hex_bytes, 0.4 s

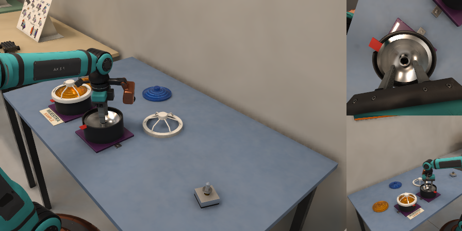R -252 668 1043, 1 100 0, 0 0 100, 46. Base. Camera 757, 1 53 85, 100 -2 0

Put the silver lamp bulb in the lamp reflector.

4B852071E7F5809706ABF800800800
